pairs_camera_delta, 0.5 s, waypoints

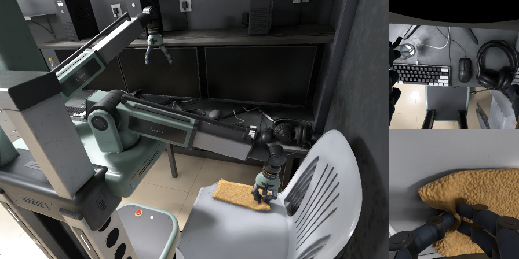R 285 291 910, -1 82 58, -92 -23 32, 1, tips 0 -8 145, 12 10 145, -12 9 146. L -203 -391 1246, 9 84 54, 94 11 -34, 126, tips 0 75 145, 12 -74 147, -12 -74 147. Camera 1433, -9 -84 -54

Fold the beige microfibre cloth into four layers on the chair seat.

R: position x=-40 y=-38 z=-4 rotation rx=-0.1 ry=+0.0 rz=+0.0 grip=-1 thumb thumb_x=+0 thumb_y=+16 thumb_z=-8 index index_x=+0 index_y=-9 index_z=-4 middle middle_x=+0 middle_y=-14 middle_z=-5 | L: position x=+1 y=+0 z=+0
